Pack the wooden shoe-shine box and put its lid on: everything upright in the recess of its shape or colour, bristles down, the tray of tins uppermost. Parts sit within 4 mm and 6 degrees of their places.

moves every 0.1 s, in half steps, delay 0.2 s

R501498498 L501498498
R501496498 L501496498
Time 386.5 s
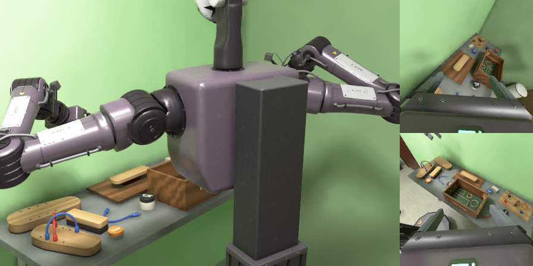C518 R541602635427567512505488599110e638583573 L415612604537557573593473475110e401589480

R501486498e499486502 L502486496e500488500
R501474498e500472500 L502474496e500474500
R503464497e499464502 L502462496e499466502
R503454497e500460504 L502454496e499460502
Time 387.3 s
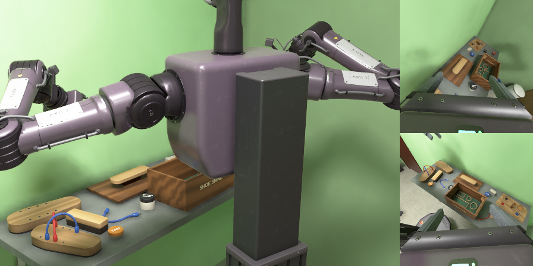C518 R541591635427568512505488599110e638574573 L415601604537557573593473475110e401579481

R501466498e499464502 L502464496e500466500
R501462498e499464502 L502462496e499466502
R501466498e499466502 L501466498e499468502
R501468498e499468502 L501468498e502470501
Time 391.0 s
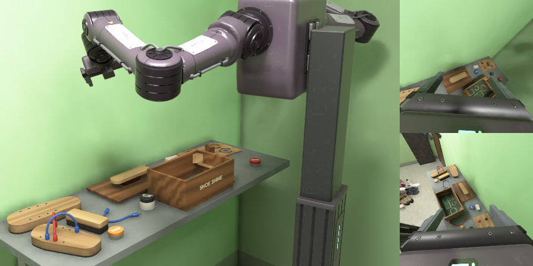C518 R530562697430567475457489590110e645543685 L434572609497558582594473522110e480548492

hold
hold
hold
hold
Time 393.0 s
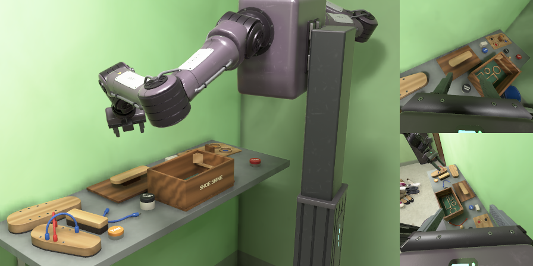C518 R530562697431568475457488589110e645543688 L447619612498573569598488515065e483562498

L526602505489504508500
L526602505489504508500
L525602504488504507500
L521596505490504507500
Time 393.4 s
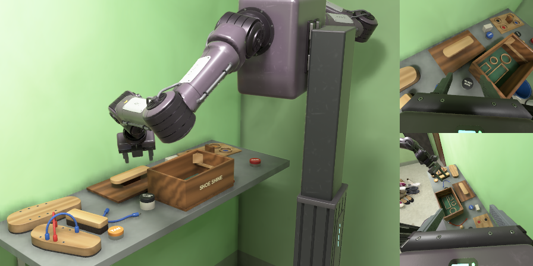C518 R530562697431568475457488589110e645543688 L453642614497579562599494512065e485573503

L514580502494502505500e518540524
L510564500495502504500
L506542498
L503522498
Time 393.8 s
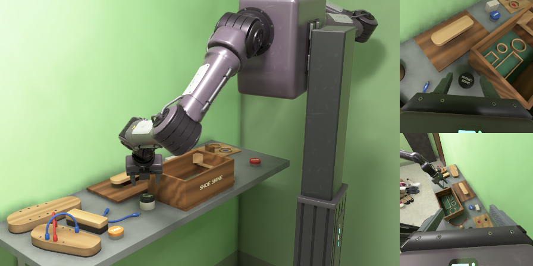C518 R530562697431568475457489589110e645543688 L457662615495583556600499510065e488582509

L502508499
hold
hold
hold
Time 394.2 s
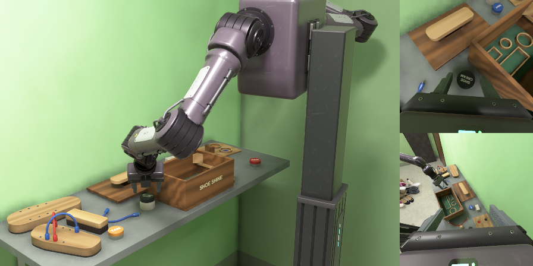C518 R530562697431568475457488589110e645543688 L457667615495583556600500509065e489585510

hold
hold
L502498496
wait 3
L502510499
L502522499
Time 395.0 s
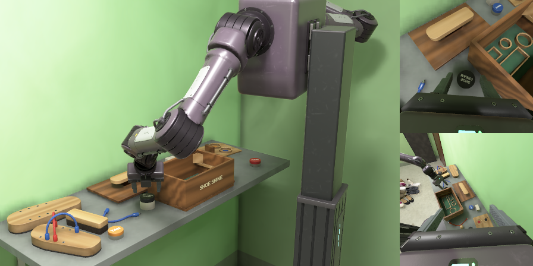C518 R530562697431567475457488589110e645543688 L457667615495583556600500509065e489584510

L500528500
L500530500
L502524499
L503514498
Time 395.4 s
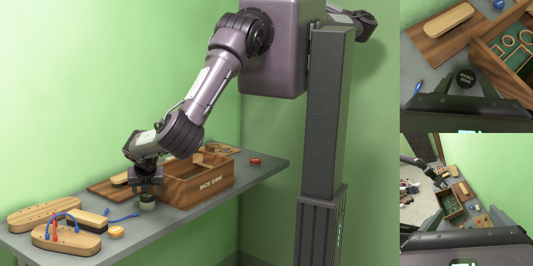C518 R530562697431568475457488589110e645543688 L457671615495583556600500509065e490586512

L502506499
hold
hold
L502498499500500500474
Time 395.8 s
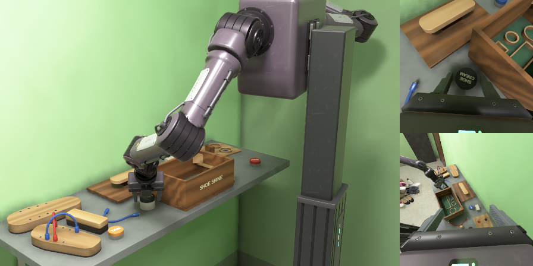C518 R530562697431568475457488589110e645543688 L457675615495583556600500509065e490587513

hold
hold
hold
hold
hold
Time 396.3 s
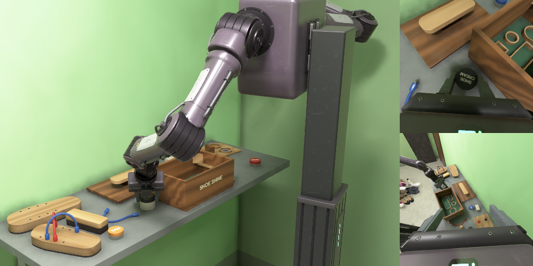C518 R530562697431567475457488589110e645543688 L458675615495583556600500509050e490587513

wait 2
L500480497
L500456497
L500428500
L502408499
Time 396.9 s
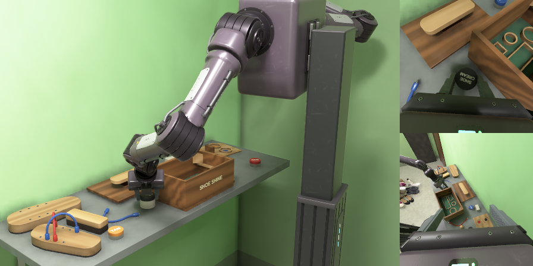C518 R530562697431568475457489589110e645543688 L457672615495583556600500509049e490587512

L503398500
L509400506500502500500
L528416524500508500500
L548436544500516500500e487514527
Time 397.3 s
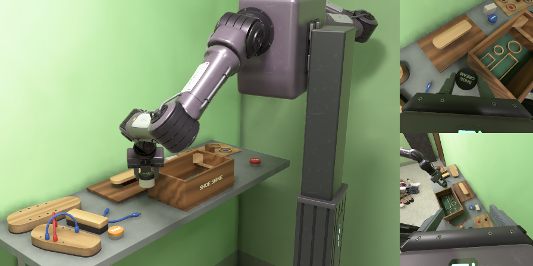C518 R530562697431567475457488589110e645543688 L458652615495583556600500509049e487580507

L564468560500520500500
L573496568500522500500
L577514570502524499500
L574522567502524499500
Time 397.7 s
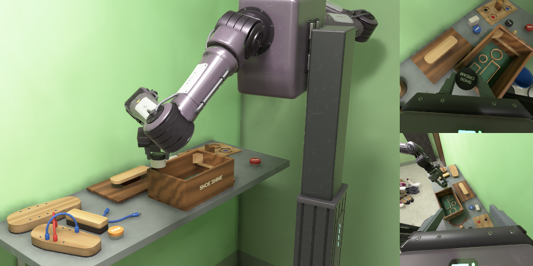C518 R530562697431568475457488589110e645543688 L469642626501583555600500497049e484581512

L572530564500522500500
L571534562500522500500
L571536562500522500500
L570538560501520502500
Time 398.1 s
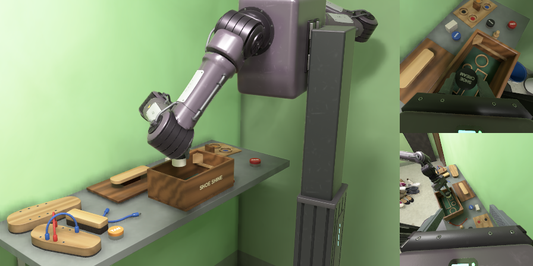C518 R530562697431568475457489589110e645543688 L485648641512583554598500479049e484591526

L564544557503520500500e519528563
L559548549502518499500e520526560
L545546534500514500500
L527540520500508500500
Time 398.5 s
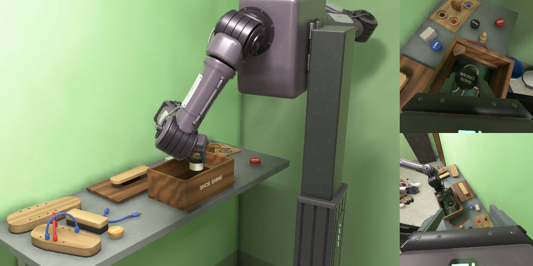C518 R530562697431568475457489589110e645543688 L498656654519583552594500465049e486597541

L513530508
L503518500
hold
hold
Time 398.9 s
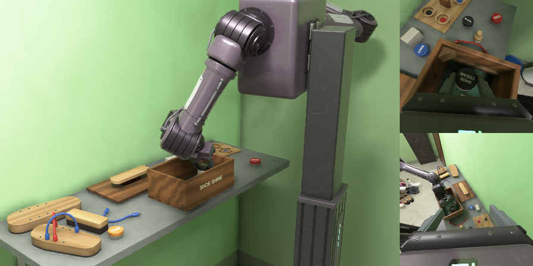C518 R530562697431567475457489589110e645543688 L505666660523583551591500459049e489600548

L500498497
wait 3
L500500497
L500504497503502500500
L500506497
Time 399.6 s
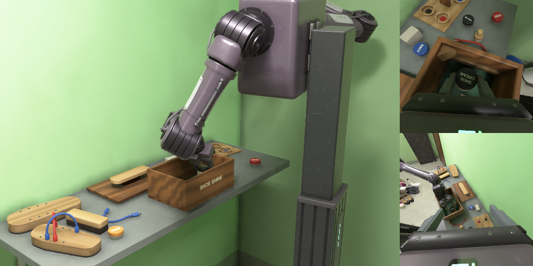C518 R530562697431567475457489589110e645543688 L505667660523583551591500459049e489600548

L499508496
L500508497
L502506499
L500506497
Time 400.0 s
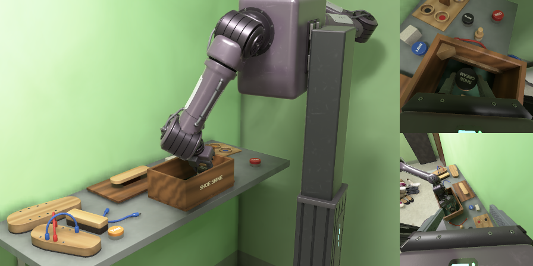C518 R530562697431567475457489589110e645543688 L505669660523583551591500458049e489600548

L502508496
L502508496
L502506499500500500500
L502504499
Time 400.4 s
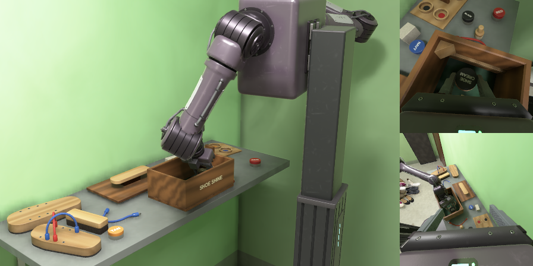C518 R530562697431567475457489589110e645543688 L505671660523583551591500458049e489600548

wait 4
L499500496
hold
hold
hold
L500500497500500500512
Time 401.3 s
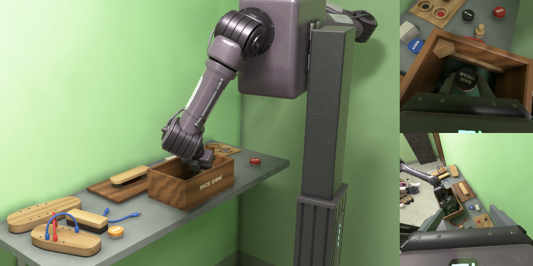C518 R530562697431567475457489589110e645543688 L505672660523583551591500458049e490600549

hold
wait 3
L500500497
hold
hold
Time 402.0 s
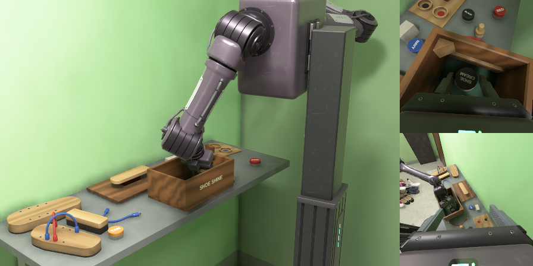C518 R530562697431567475457489589110e645543688 L505672659523583551591500458061e490601549

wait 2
L499476496
L493452490498496501500
L473436477497488502500e493492473
L453430460497478502500
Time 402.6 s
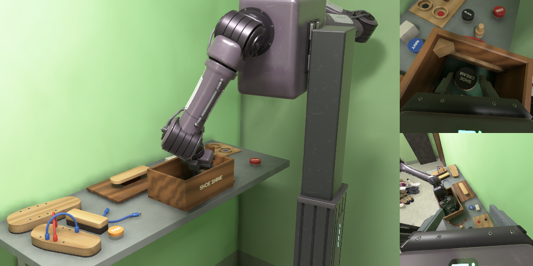C518 R530562697431567475457489589110e645543688 L505671659523583551591500458061e489600548

L438438446496470501500
L428454436493466500506
L424468434491466502500
L424476434491464502500e495482454
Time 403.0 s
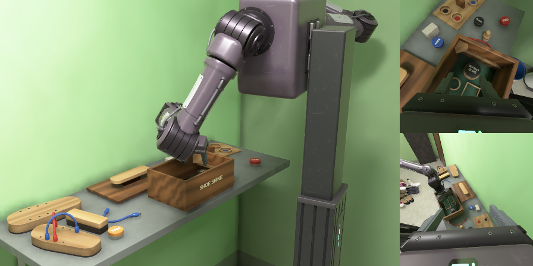C518 R530562697431567475457489589110e645543688 L495657652514585552596500473061e487597539

L425482436493464500500e499482456
L426484433493464500500e496478458
L426488433492464499500e494478462
L426492433492464499500e495478466
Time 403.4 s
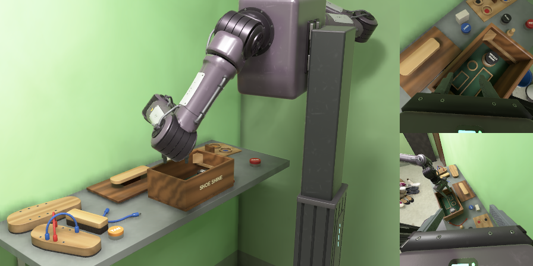C518 R530562697431567475457489589110e645543688 L478651637500588548600500500067e485593528

L426494433492466499500e495478469
L426496433492466499500
L426498433493464498500
L427498432493464498500
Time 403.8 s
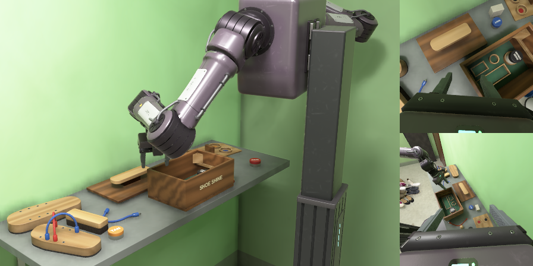C518 R530562697431567475457489589110e645543688 L462649623488591541596500527067e484588520

L429502431492464496500
L427504432492464496500
L427506432493464498500
L427510432495466496500e496494495
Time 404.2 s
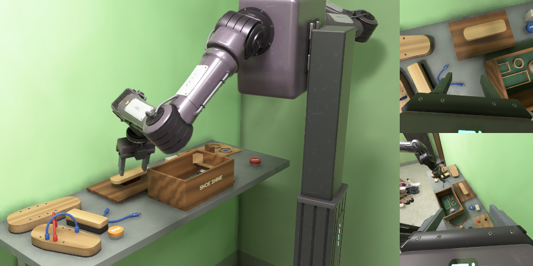C518 R530562697431567475457489589110e645543688 L445649608481593531585500553067e483583515

L430518432494466495500
L431526434495464494500
L434538437496466495500
L443552443495470496500
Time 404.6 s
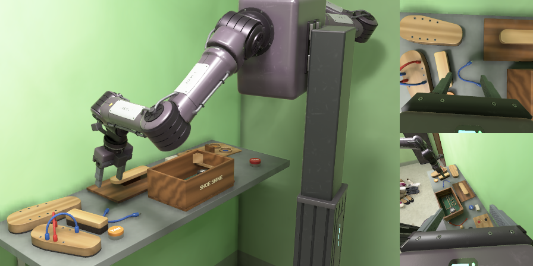C518 R530562697431567475457488589110e645543688 L429652593477595521568500574067e482581513

L460558460496480498500
L479554478499490498500
L494540492500496500500
L500522497
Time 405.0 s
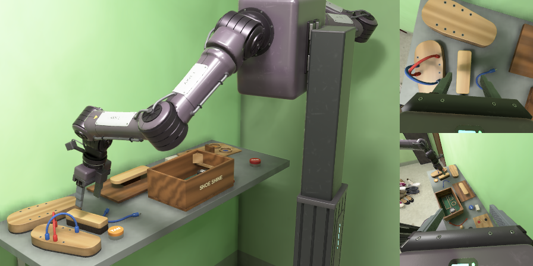C518 R530562697431568475457488589110e645543688 L416662581477596513550500587067e480582516

L503508498
hold
hold
hold
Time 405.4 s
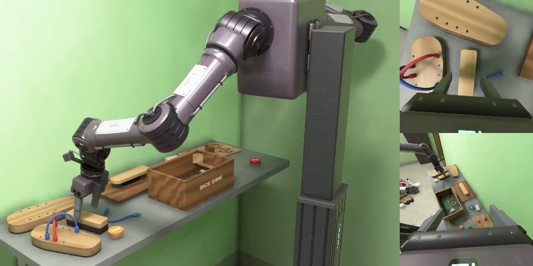C518 R530562697431568475457488589110e645543688 L415669580477597513548500588067e481583517

hold
L501498502
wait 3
L503514500
L502530503500500500465
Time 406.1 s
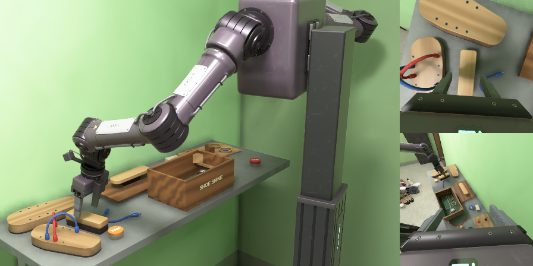C518 R530562697431568475457488589110e645543688 L415668581477596512548500588067e481583517

L501530502
L502520499
L502510499
hold
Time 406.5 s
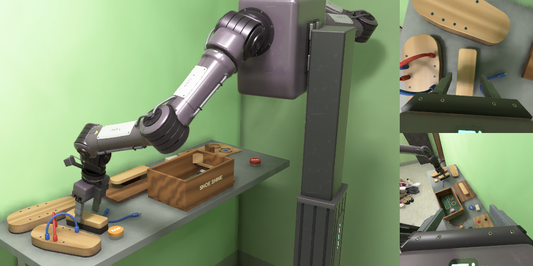C518 R530562697431568475457488589110e645543688 L415673581477597512548500588067e481585519

hold
hold
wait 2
L507480502500502500500
L516458508500508500500
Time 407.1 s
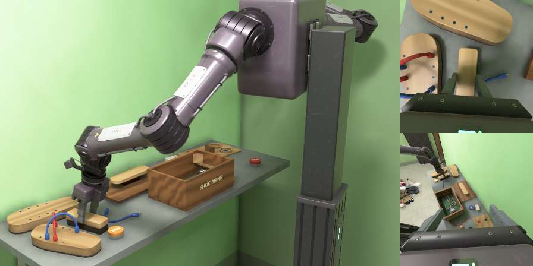C518 R530562697431568475457488589110e645543688 L415675581477597512548500588043e481585519

L530442520500520500500
L548438531500530500500
L556444538500536500500e501492492
L557452537500538500500
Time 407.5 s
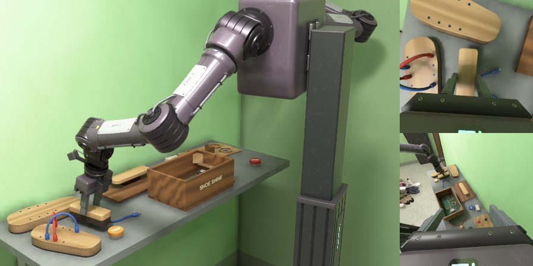C518 R530562697431568475457489589110e645543688 L418667584478597514555500584043e481583517

L556458538502538499500
L556462538500536497500
L556464538500536500500
L557466537500536500500
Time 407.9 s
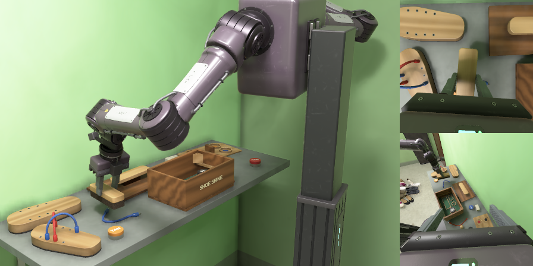C518 R530562697431567475457488589110e645543688 L431656592483596520576500565043e481581514

L557468537500536500500
L557468537500538500500e478490514
L557470537500538500500e468476514
L556470536500536500500e466474518
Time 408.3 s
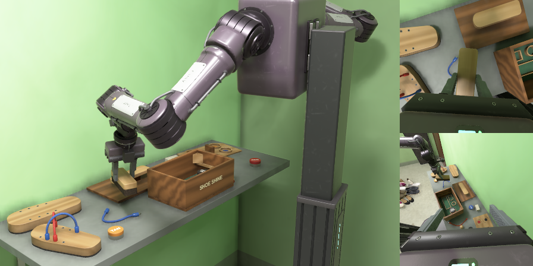C518 R530562697431568475457489589110e645543688 L443649601489597523591501541043e479580516

L559472536502536499500e467476522
L559474536502536499500e466476525
L556476536500536500500e467476532
L556478536500536500500e467478537
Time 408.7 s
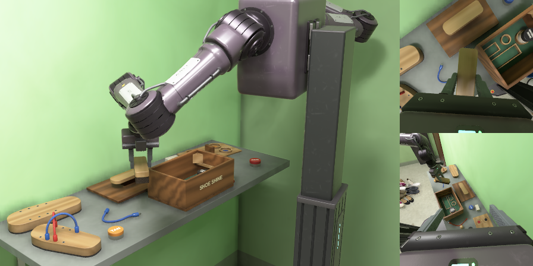C518 R530562697431568475457489589110e645543688 L456643609496597526599501514043e472575519

L558480534500536497500e467478539
L558484534500538497500e468478544
L556488536500538500500e470478550
L556492536501536502500e472478553
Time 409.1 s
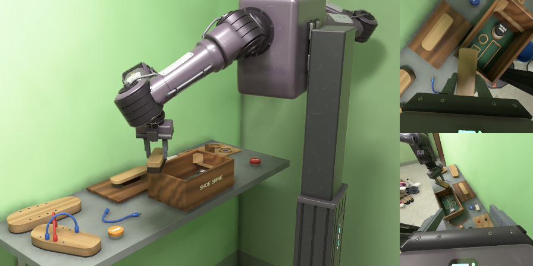C518 R530562697431568475457488589110e645543688 L466639617502597526599501489043e465570527

L558500534500536500500e475478553
L558512534500536500500e478482558
L557534533500536500500e490502557
L551556529502532499500
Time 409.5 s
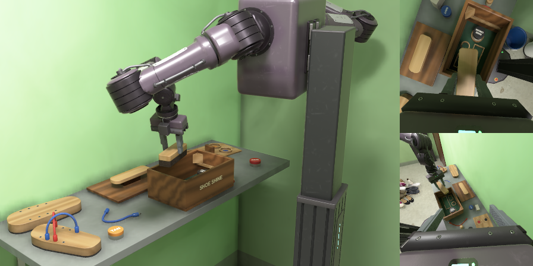C518 R530562697431567475457488589110e645543688 L481637626511597523591500458043e459565538

L534578519502522499500
L518592507500512500500
L507584500
L502568496
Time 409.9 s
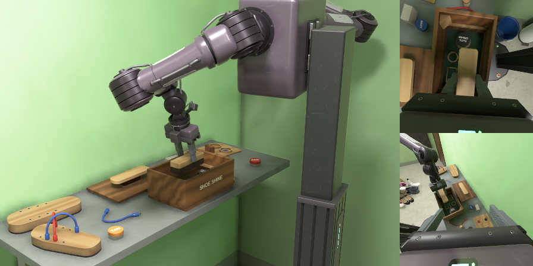C518 R530562697431567475457489589110e645543688 L491649633516597520579500438043e459569549

L500546497
L500526497
hold
L500500497
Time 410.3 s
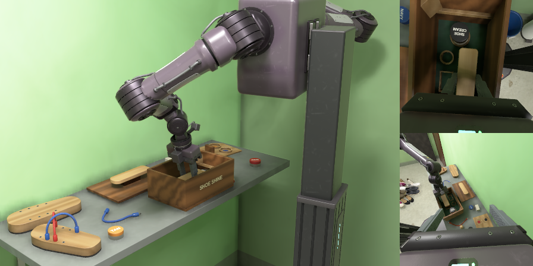C518 R530562697431568475457488589110e645543688 L492665633516597519577500437043e462575551

hold
hold
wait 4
L501502494500500503500
L501506494495502506500
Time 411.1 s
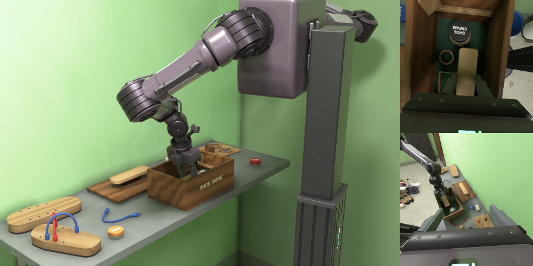C518 R530562697431567475457489589110e645543688 L492666633516597520577500437043e463575551

L502508496494502505500
L500506497497500502500
L502506499
L503506500
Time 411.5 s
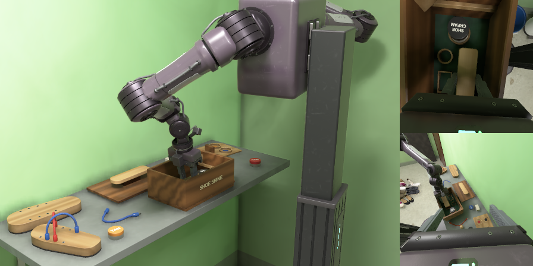C518 R530562697431567475457488589110e645543688 L492668632514598516577500436043e463576553

L503506500
L502506499
L500506497503500498500
L499506496505500496500
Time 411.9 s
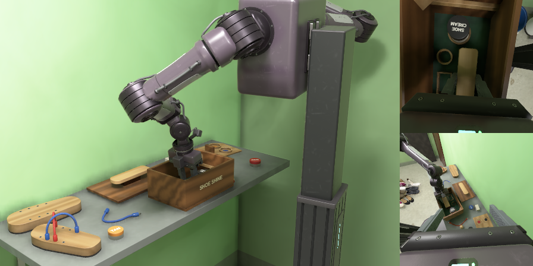C518 R530562697431567475457489589110e645543688 L492670633513598516577500436043e463577554

L499506496505500496500
L501506494505500496500
hold
hold
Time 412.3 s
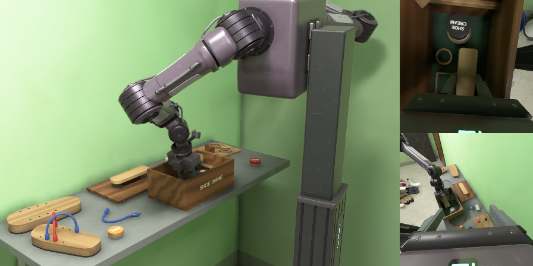C518 R530562697431567475457489589110e645543688 L492671633516597519577500436043e464577552

hold
L500500497500500500512
hold
hold
hold
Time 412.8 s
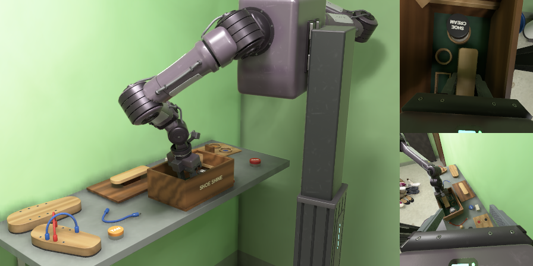C518 R530562697431567475457489589110e645543688 L492672632516597520577500436043e464577550

hold
hold
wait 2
L502480503
L508458511503496498500
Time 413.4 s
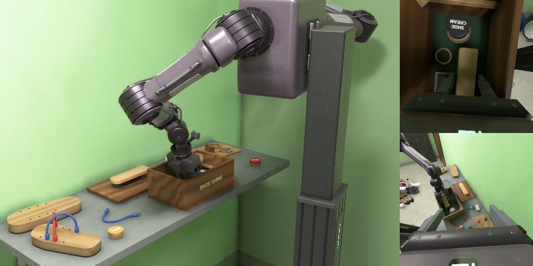C518 R530562697431567475457489589110e645543688 L492672632516597520577500436055e464577550

L524444532506486495500
L539440553508478494486
L547446570512474493500
L550454577514472492500
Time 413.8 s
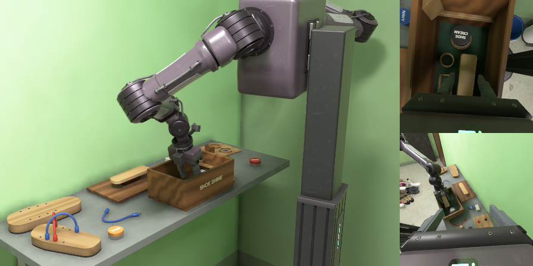C518 R530562697431567475457489589110e645543688 L494664636517596523580500440055e463576551

L554462580514470492500
L552466581515468494500
L551472579516468495500
L550476580516470495500
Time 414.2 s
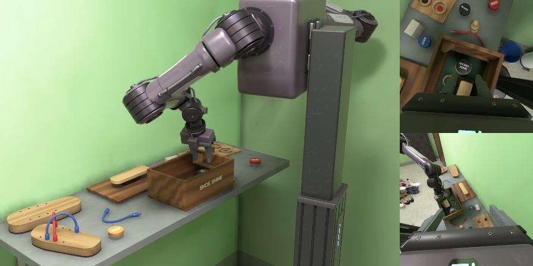C518 R530562697431567475457489589110e645543688 L505654653516592536591500459041e466580559

L551482579516470495500
L551488579518470497500
L551502579519470499500
L546518575517470500500
